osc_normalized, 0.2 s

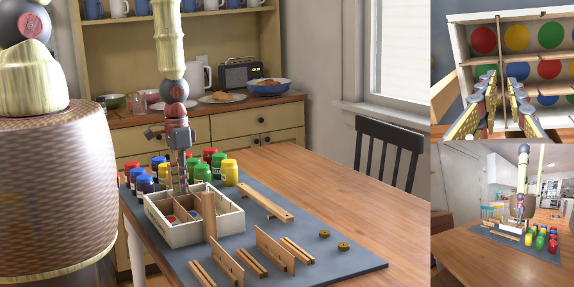R 375 180 99, 0 0 -100, 16 -99 0, 16. Camera 224 -1235 608, 17 95 -26, 98 -20 -7

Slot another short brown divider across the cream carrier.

[0.000, -0.001, 0.197, -0.001, -0.003, -0.122, 0.62]
